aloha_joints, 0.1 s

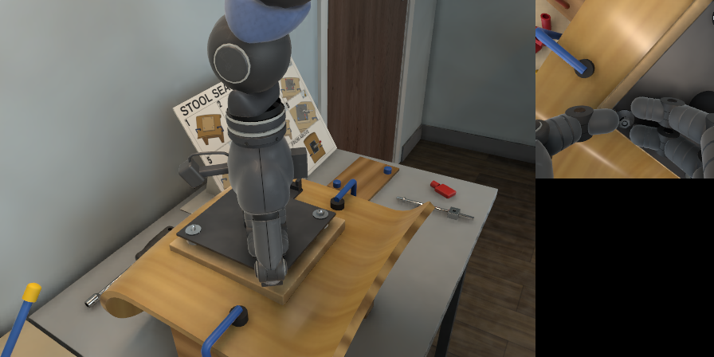R joints -5 131 -2 130 -56 25 -118, 500 -517 233, -1 -1 -100, -23 -97 1, 11, tips 0 -17 159, 15 15 160, -15 16 160. Torso joints 599. Base. Camera 601 -107 625, -21 -81 -54, -95 29 -7
[-0.086, 2.290, -0.043, 2.274, -0.983, 0.436, -2.061, 0.07, 0.000, -0.017, 0.159, 0.015, 0.015, 0.160, -0.015, 0.016, 0.160, 0.599, 0.000, 0.000, 0.000]

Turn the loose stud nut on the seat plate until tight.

[-0.082, 2.302, -0.055, 2.281, -0.959, 0.431, -2.368, 0.07, 0.000, -0.017, 0.159, 0.015, 0.016, 0.160, -0.015, 0.016, 0.160, 0.599, 0.000, 0.000, 0.000]
